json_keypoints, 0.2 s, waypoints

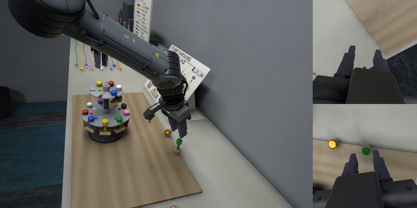R 494 -288 115, 34 15 -93, 41 -91 0, 33. L 223 213 171, 0 0 -100, -65 -76 0, 40. Base. Camera 246 -852 537, 23 85 -48, 97 -20 11
{"right": {"points": [453.6, -306.8, 226.2, 483.4, -264.1, 114.9, 505.5, -312.8, 114.9]}, "left": {"points": [222.6, 212.8, 290.6, 203.2, 190.2, 170.5, 242.0, 236.0, 170.6]}, "base": [0.0, 0.0, 0.000]}

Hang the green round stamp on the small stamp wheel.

{"right": {"points": [455.7, -308.0, 220.2, 485.1, -264.8, 108.8, 507.7, -313.2, 108.9]}, "left": {"points": [222.3, 212.8, 290.4, 202.7, 190.2, 170.4, 241.5, 235.9, 170.4]}, "base": [-0.1, 0.0, 0.000]}
